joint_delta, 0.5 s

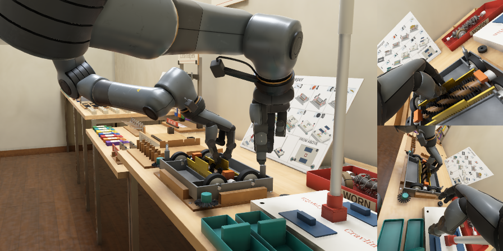R joints -1 61 -19 123 69 -57 -23, 458 -237 968, 0 -1 -100, 55 83 -1, 76, tips 17 4 124, 28 96 125, 6 97 125, -13 40 66. L joints 17 26 -61 102 -12 -71 74, 495 20 890, 7 -1 -100, -100 -2 -7, 1, tips 16 -37 124, 24 -55 125, 6 -55 124, -13 -42 56. Torso joints 795. Base. Camera 84 -846 1130, 34 92 -16, 94 -35 0

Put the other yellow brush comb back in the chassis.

R504538531433688446230458t500522500i498478500m500477500r500500500 L502505510528511479485518t500508499i501491500m500493500r500502506 B500500500
